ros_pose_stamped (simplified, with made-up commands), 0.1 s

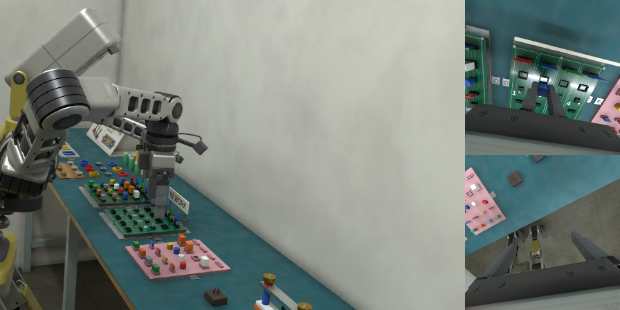R 322 -243 284, 0 0 -100, 0 -100 0, 110. L 417 379 75, 0 0 -100, 24 -97 0, 20. Base. Camera 133 -1406 695, 28 93 -24, 96 -26 12
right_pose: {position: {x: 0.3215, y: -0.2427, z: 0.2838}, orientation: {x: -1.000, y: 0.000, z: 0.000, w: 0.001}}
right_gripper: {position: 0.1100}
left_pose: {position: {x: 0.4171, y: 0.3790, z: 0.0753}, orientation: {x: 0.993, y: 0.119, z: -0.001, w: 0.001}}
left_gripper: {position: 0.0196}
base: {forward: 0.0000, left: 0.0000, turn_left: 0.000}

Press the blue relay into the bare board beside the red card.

right_pose: {position: {x: 0.3215, y: -0.2429, z: 0.2835}, orientation: {x: -1.000, y: 0.000, z: 0.000, w: 0.001}}
left_pose: {position: {x: 0.4062, y: 0.4189, z: 0.0648}, orientation: {x: 0.993, y: 0.119, z: -0.001, w: -0.002}}
left_gripper: {position: 0.0000}
base: {forward: -0.0001, left: 0.0000, turn_left: 0.000}
